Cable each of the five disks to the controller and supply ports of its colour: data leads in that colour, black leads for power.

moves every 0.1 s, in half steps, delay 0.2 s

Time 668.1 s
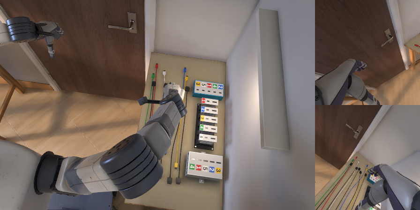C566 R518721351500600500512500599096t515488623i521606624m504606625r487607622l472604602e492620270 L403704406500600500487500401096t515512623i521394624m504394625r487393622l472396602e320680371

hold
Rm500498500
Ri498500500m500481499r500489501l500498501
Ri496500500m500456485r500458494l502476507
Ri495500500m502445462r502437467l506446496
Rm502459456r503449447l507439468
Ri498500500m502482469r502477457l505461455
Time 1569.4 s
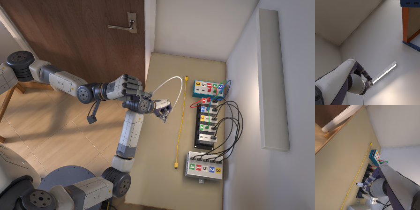C566 R522761351539580454547525584000t516540625i517552626m506543567r490541560l479540554e472743281 L499679338597523491479596516000t515462624i516444626m507455563r490457556l478459551e373701382

R598452477502464521500t500508498i502490497 L528514566528506534500
R588460477505462518500t500509497i502489496m500501499l500500499 L527520575521504531500
R576466479506464515500t500510497i502488496m500501498r500501498l500501498 L522520573514500525500
R557476482504470511500t500512496i502487495m500501498 L517522560507498519500
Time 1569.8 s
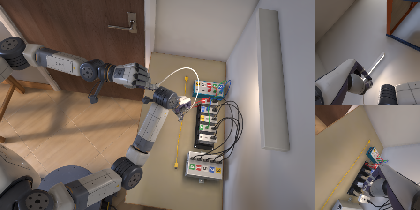C566 R541751348535584459527533590000t516540625i517553626m506544567r490542559l479540554e484731282 L504682350588547493459583538000t515462624i516444626m507455563r490457556l478459551e374691384

R542482486503478507500i502486495m500500497r500501498l500501498 L511514545505498513500
R524488491502488506500t501513495m500500498r500501498 L506510526501498508500
Rt500510497i502489496 L502504510
R500498500502498499500t500507498i501492498m500500501r500499500
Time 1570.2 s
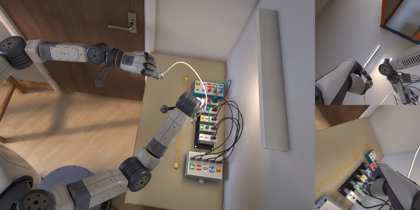C566 R552746345535588467507532594000t515541625i516552626m506545564r490543557l478542552e489725280 L507686361582557496449576541000t515462624i516444626m507455563r490457556l478459551e376690383

Rm500500502r500499502l501499501
R500500500m500500503l501499502
Rr500500502
hold
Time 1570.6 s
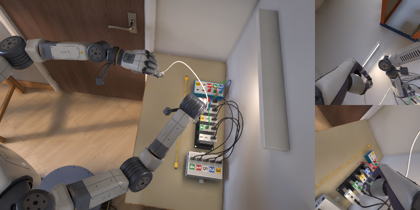C566 R553746344535588469506531595000t515540625i516552626m506544565r490542558l478541552e489725280 L507687362581558496448575541000t515462624i516444626m507455563r490457556l478459551e376690383

Rl500500501
hold
Rr500500501
hold
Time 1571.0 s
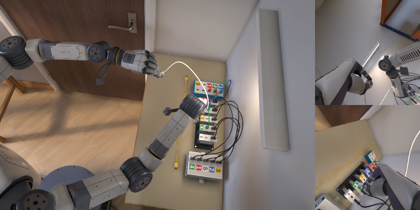C566 R553746344535588469506531595000t515540625i516552626m506544567r490542559l478541554e489725280 L507687362581558496448575541000t515462624i516444626m507455563r490457556l478459551e376690383

hold
R500500500498500501500e486506520 Lt502483494
Rm500499501e473510536
Re467512541
Re470508538
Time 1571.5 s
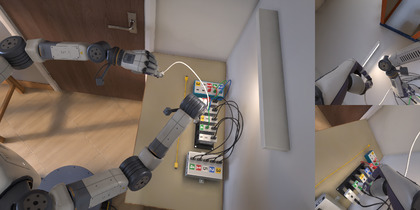C566 R553746344535588468505532595000t515540625i516552626m506544567r490542560l478541554e486726284 L507687362581558496448575541000t515462624i516444626m507455563r490457556l478459551e376690383

Re476506531
R500500500
hold
hold
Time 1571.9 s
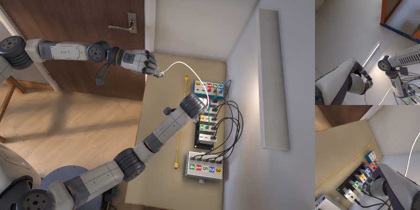C566 R553746344535588468505532595000t515540625i516552626m506544567r490542560l478541554e482727289 L507687362581558496448575541000t515462624i516444626m507455563r490457556l478459551e376690383

R514508486508504493500 L500502489
R527518470515506483500 L498502479
R541532452523510476500 L497504469
R549538444528510472500 L496502463
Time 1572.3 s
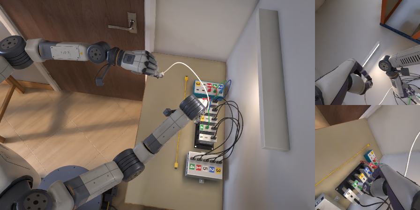C566 R555747342539588472509527596000t515540625i516552626m506544567r490542560l478541554e481731286 L507687360581558496448575541000t515462624i516444626m507455563r490457556l478459551e376688383

R547546445526510473500i501491497 L496504463
R542550454522510474500 L496502467
R529546469514508482500i501492498 L497504475
R515538483509504490500 L498502484
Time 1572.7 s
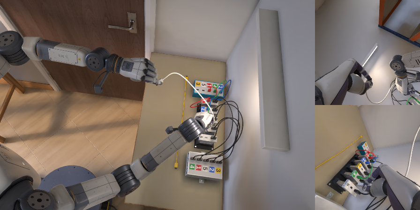C566 R565756332553583483519508598000t515540625i516552626m506544567r490542560l478541554e476744274 L506688353581558496448575541000t515462624i516444626m507455563r490457556l478459551e375682384

R504522494
L499500496
hold
R500500500
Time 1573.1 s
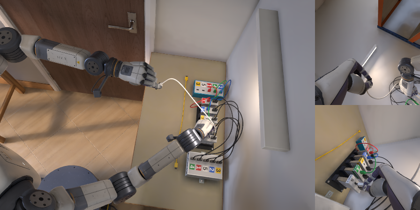C566 R567761330556581485521503598000t515541625i516553626m506544568r490542560l478541554e474747270 L506688351581558496448575541000t515462624i516444626m507455563r490457556l478459551e375679383

hold
hold
R497500499507498497500
R497502497513496495500t500508497i502490497m500501499r500500499
R497504497511496496500l501500499
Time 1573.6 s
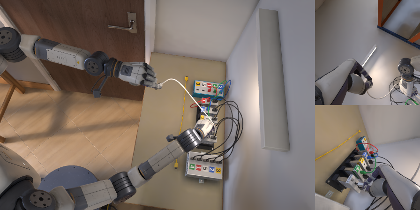C566 R567761330557581487521501598000t515541625i516553626m506544568r490542560l478541554e474747270 L506688351581558496448575541000t515462624i516444626m507455563r490457556l478459551e375679383

R499502498
R500502500t500509497i501490497m500500499r500500499
R500504500
hold
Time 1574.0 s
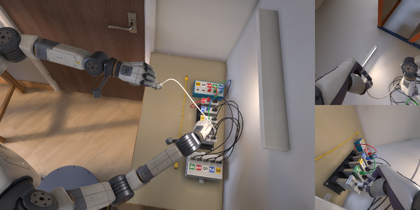C566 R567761330559581492519496598000t516540625i517552626m506544566r490542559l479541553e472749268 L506688351581558496448575541000t515462624i516444626m507455563r490457556l478459551e375679383

hold
hold
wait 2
R499502503497500499500
R499502503495500498500
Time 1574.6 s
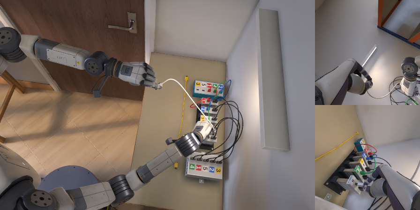C566 R567762330559581492519496598000t515540625i516552626m506544566r490542559l479541553e472749268 L506688351581558496448575541000t515462624i516444626m507455563r490457556l478459551e375679383

R499504503
R500504500
R500504500e493502505
R500506500
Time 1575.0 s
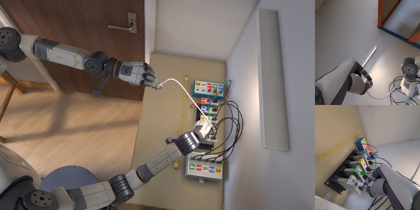C566 R567762330560580490519498598000t515540625i516552626m506544566r490542559l479541553e472749268 L506688351581558496448575541000t515462624i516444626m507455563r490457556l478459551e375679383

R500508500
R500508500
Rt500511497i502489496m500500499r500501499l500501499
Rt500512496i502487495m500500498r500501498
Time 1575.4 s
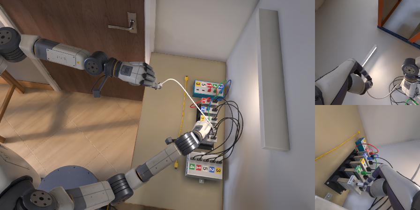C566 R567763330560580490519498598000t515540625i516552626m506544566r490542559l479541553e471749269 L505688351581558496448575541000t515462624i516444626m507455563r490457556l478459551e375679383

Rt501514496i503486495l500501498
Rt501515495i503484494m500501498
Rt501516494i503483493r499500499
Rt501516494i501484493
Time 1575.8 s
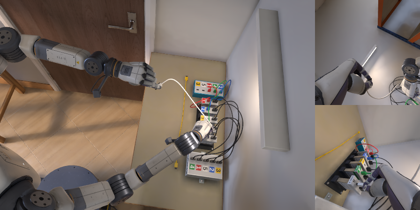C566 R567763330560580490519498598000t515541625i519550625m506545564r490543557l478542551e471749269 L505688351581558496448575541000t515462624i516444626m507455563r490457556l478459551e375679383

hold
R501506497
Rr500501499
hold
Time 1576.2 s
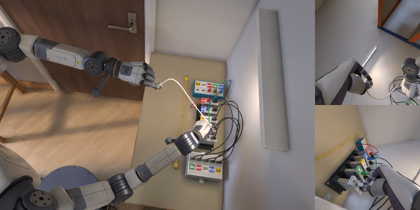C566 R567763330560580490519498598000t514541625i518550625m506545563r489543556l478542551e471749269 L505688351581558496448575541000t515462624i516444626m507455563r490457556l478459551e375679383

R501510497
R502514495
R502518493
R503522492
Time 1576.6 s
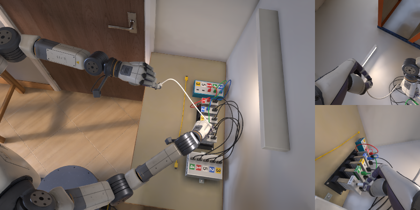C566 R567763330560579491519497598000t514541625i518550625m506545563r490543556l478542551e471750269 L505688351582558496448575541000t515462624i516444626m507455563r490457556l478459551e375679383

hold
hold
hold
hold
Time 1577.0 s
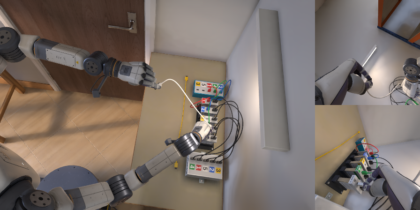C566 R567764329560579491519497598000t514541625i518550625m506545563r490543556l478542551e471750268 L505688351582558496449575541000t515462624i516444626m507455563r490457556l478459551e375679383

hold
R503522497
R506528498
R506532498
R506530498
R505530496 Lt503483494i503516494
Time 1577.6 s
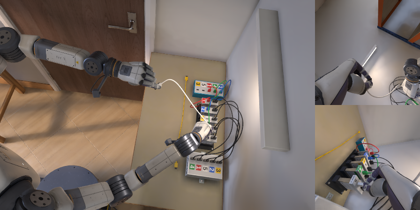C566 R567764329560579491519497598000t514541625i518550625m506545563r490543556l478542551e471750268 L505688351582558496449575541000t515462624i516444626m507455563r490457556l478459551e375679383

hold
hold
hold
hold
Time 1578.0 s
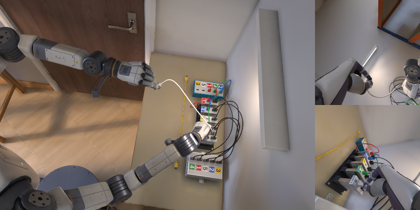C566 R567765330561579491519496598000t514541625i518550625m506545563r490543556l478542551e471750268 L505687351582558496449575541000t516462624i517443626m507455562r490457556l478459551e375679383

R503510497499500503500
R501496497500500500500
R502496499
R500500500
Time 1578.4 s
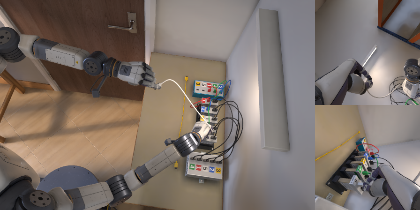C566 R567764330560579491519496598000t515541625i519550625m506545563r490543556l478542551e471750268 L505688351581558496448575541000t516462624i517443626m507455562r490457556l478459551e375679383

R499500498t501510496i500490496m500499502r500499502l500499501
Rt500497498i498503499m500498507r500499504l501499503
Rt500489499i497513500m500500508r501496507l501497506
Rt501488500i498515500m500500506r500498508l501498507
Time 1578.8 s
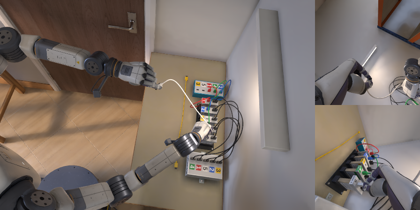C566 R566764329561579491519496598000t514540624i517551625m506544566r490542558l478541552e470750267 L506688351581558496448575541000t516462624i517443626m507455562r490457556l478459551e375679383

Ri498516500
Rm500500502
Rt500499500i499502500m500500502l500500501
R498500501i500498501
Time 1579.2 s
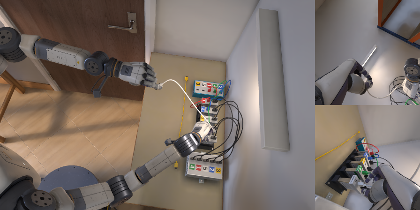C566 R567764329561579491519496598012t515529624i515567625m506544572r490540565l479539559e470750267 L506688351581558496448575541000t516462624i517443626m507455562r490457556l478459551e375679383

R482496498
R464490497m500499501
R441484491
R424478480 L498502501
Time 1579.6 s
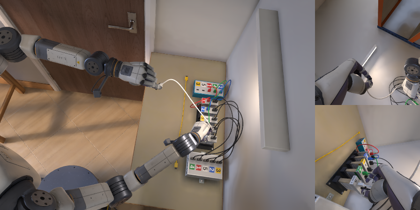C566 R563763329561579491519496598011t515529624i515565626m506544574r490540566l479539559e469752267 L506688351581558496448575541000t516462624i517443626m507455562r490457556l478459551e375679383

R410480462e441540469 L498510505504500499500
R405480449501498502500e435540461 L497522510509498496500
R401474461500492506500 L496546519518494495500
R404460490502484512500t500495500i500504500e478512481 L496566527526490494500e491506505
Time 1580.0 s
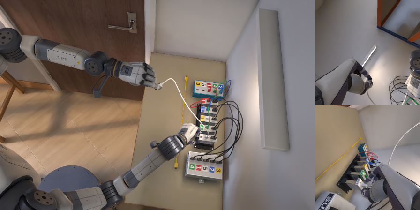C566 R546759323561579492518496598010t515529624i515565626m506543574r490540566l479539559e458759261 L505690352582557498449575543000t516462624i517443626m507455562r490457556l478459551e375681384

R421450535505476518500e505494518 L495588536533488491500t503485494i502518493e493512505
R440446571505470519500e528478549 L495600543541488489500e494524502
R455442593504468522500t500499500e543466571 L496608545546488486500e498538501
R460442597502468521500e548456574 L498604544549490487500e503546497
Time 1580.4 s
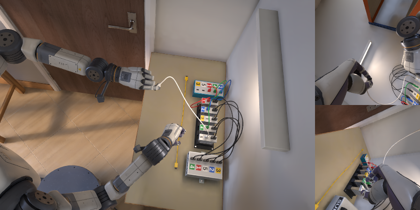C566 R530750328554584503504494600017t515524624i516569626m506543574r490540566l479539559e457759263 L505706359585550516450567555000t516462624i516444626m507455562r490457556l478459551e373684385

R460436597500470522500e563444563 L498600539553492486500e505550492
R460436595496472523500e561436564 L499594535554492485500e510550487
R461436592492472524500e550428579 L502588532554494485500
R462434594490472525500e546418581 L503582531556498485500
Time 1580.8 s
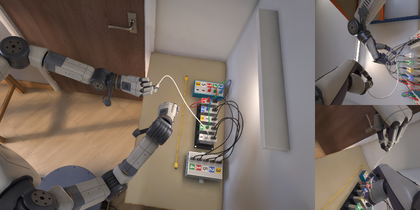C566 R521738348539591512484494599017t515524624i515569626m506543574r490540566l479539559e468749276 L504725368588531536452550572000t517462624i516444626m507455562r490457556l478459551e374694383

R462436594488474524500e546410574 L506574528556500485500
R465446591485476523500e536406572 L506564521554502485500
R471470580487478522500e526418556 L508548514549504487500
R477494569490482519500e516436541 L506536510541504490500
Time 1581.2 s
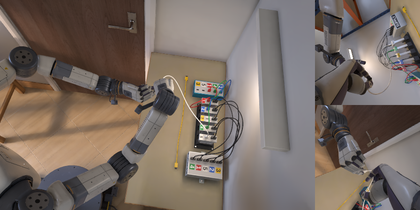C566 R513726366521597509467498594017t515524624i515569626m506543574r490540566l479539559e477731292 L506739374590505544456524587000t517462624i516444626m507455562r490457556l478459551e379702378

R489520543494490511500 L505524509531502492500
R496530523498494505500 L504516505522502496500
R500524506 L503508501512502498500t501484494e503512492
R501510502
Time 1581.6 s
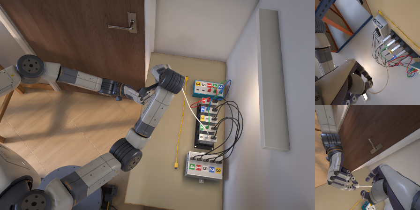C566 R510728376511599505459500591017t515524624i515569626m506543574r490540566l479539559e479723297 L507744376591489541459505591000t517462624i516444626m507455562r490457556l478459551e383706374

hold
L499500503
hold
hold
hold
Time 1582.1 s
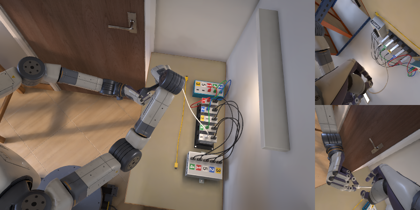C566 R510729377511599506459499591017t515524624i515569626m506543574r490540566l479539559e478723297 L507745376591488541460503591000t516462624i516444626m507455562r490457556l478459551e383707374

R499510503496498500500
R500522506491496499500e509488501
R503532507489494500500e514486497
R507538506489494500500t500505500i500494500e512488498
R505534502
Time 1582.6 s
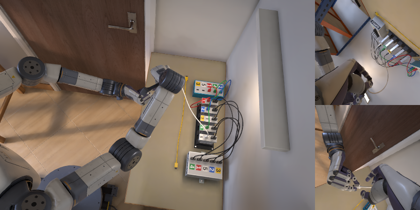C566 R510732377511599502457503590017t515524624i515569626m506543574r490540566l479539559e480722297 L507744376591488541460504591000t516462624i516444626m507455562r490457556l478459551e383707374

R503524501496498500500t500505500
R500514500t500502500i500497499
Rt501506499i501493498m500500499r500500499l500500499
Rt500501499i500497499m500501500r500500501l501500500
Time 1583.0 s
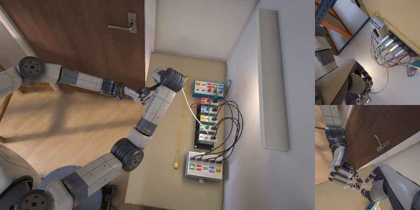C566 R511738378511599497455508589009t515529624i516563626m506543574r490540566l479539559e480721297 L507745376591488541460504591000t516462624i516444626m507455562r490457556l478459551e383707374

Rt500505499i500494499m500500498r500500499l500500499
Rt499502501i499499501m500500501r500500501l500500501
Ri500499501
Rt500502501i500498501 Lt500485494
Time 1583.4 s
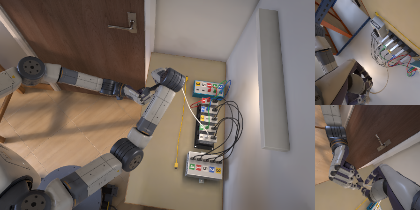C566 R511738378511599497455508589002t515533623i516558624m506543573r490540565l479539559e480721297 L507745376591488541460504591000t516462624i516444626m507455562r490457556l478459551e383707374

Rt500505500i500496500
Rt500506500i500495500
Rt500506500i500499500
Rt500505500
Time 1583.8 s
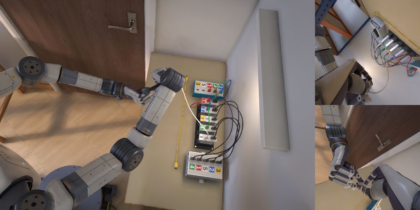C566 R511738378511599497455507589000t515537625i516556626m506543574r490540566l478539560e480721297 L507745376591488541460504591000t515462624i516444626m507455562r490457556l478459551e383707374

Rt500507499
Rt500504499i500496499
Rt501507497i502491497m500500498r500500498l501500498
Rt501507497i502490497m500500497r500500497
